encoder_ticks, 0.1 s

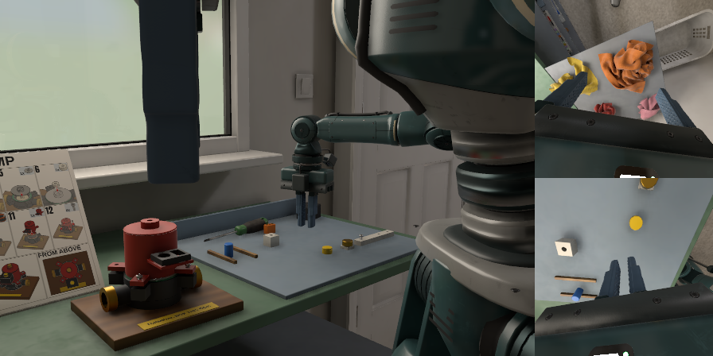R joints -47 30 53 103 52 -88 -88, 104 -579 91, 0 0 -100, -80 60 0, 14. L joints 102 72 -90 127 100 -97 56, 345 282 365, 0 0 -100, 0 100 0, 110. Torso joints 492. Base. Camera 333 563 393, -12 -98 -17, -99 12 0
1509,2384,2656,3222,2642,1048,1049,14,3214,2867,1025,3496,3190,943,2684,110,492,0,0,2048

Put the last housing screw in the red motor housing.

1469,2358,2711,3159,2671,1083,982,14,3214,2866,1024,3496,3189,944,2685,110,492,0,0,2048
